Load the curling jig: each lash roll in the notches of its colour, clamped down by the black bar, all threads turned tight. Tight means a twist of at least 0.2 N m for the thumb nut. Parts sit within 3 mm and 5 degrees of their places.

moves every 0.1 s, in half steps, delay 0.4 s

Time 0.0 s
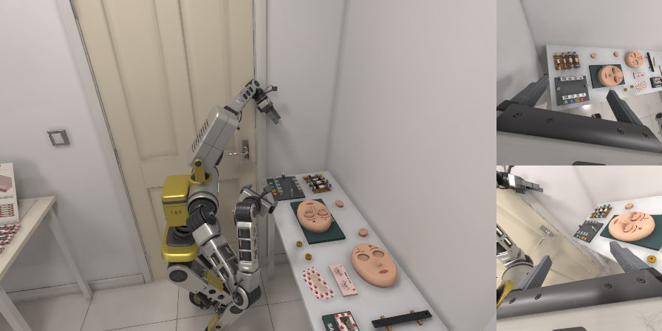C530 R507671487531533589581539457110e489720412 L534644611559576475481483403110e472617561

hold
R500496500 L500496500
R500486500e500486500 L500486500e500486500
R500472500e498472501 L500472500e500470500
R500460500e500460500 L500460500e500458500
R500450500e504448498 L500450500e499456503
R500446500e505444496 L500446500e499456503
R500452500e501452497 L500452500e501458502
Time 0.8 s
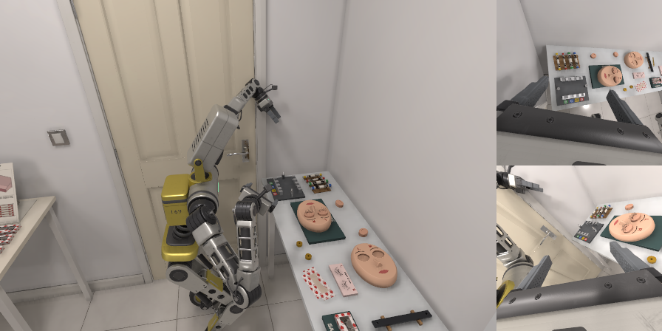C530 R508667487531533589581539457110e489716412 L534641611559576475481482403110e472614561

R500458500e500460500 L500460500e500458500
R500460500e499462503 L500462500e500458500
R500458500e500458500 L500456500e500458500
R500458500e500458500 L500456500e500458500
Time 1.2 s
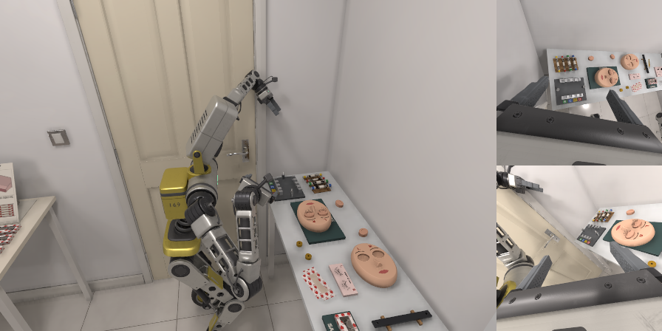C530 R507658487531534589581539457110e489708411 L534631611559576475481483403110e472607561

R500458500e500458500 L500460500e500458500
R500460500e498462501 L500462500e500458500
R500460500e498462501 L500460500e500458500
R500464500e496464502 L500462500e502458499
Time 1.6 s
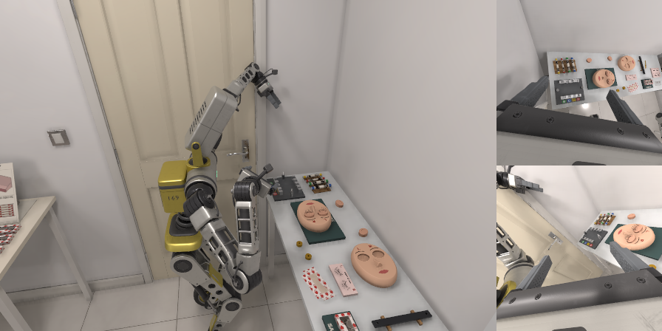C530 R508649487531534589581539457110e489699411 L534622611559576475481483403110e472598561

R500472500e494472505 L500470500e503460497
R500484500e495486504 L500484500e501474497
hold
hold
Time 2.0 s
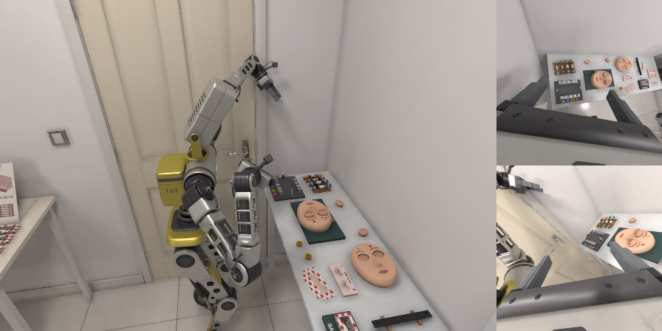C530 R508640487531533589581539457110e489690411 L534613611559576475481482403110e472589561

hold
hold
hold
Le510506498
